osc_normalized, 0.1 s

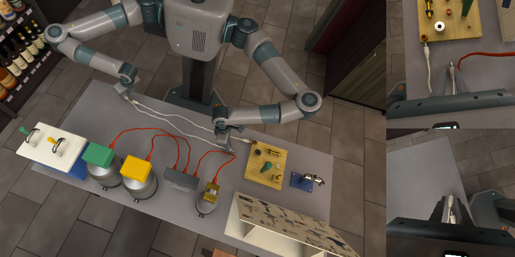R 401 -280 33, -7 -32 -94, -92 40 -7, 32. L 498 341 27, 5 33 -94, 100 4 6, 24. Base. Camera 968 269 1081, -43 -11 -90, -33 94 4

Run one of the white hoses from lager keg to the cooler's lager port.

[-0.001, 0.000, -0.021, 0.000, 0.006, -0.003, 0.49, -0.006, 0.000, -0.011, 0.000, 0.000, 0.000, 0.63, 0.000, 0.000, 0.000]
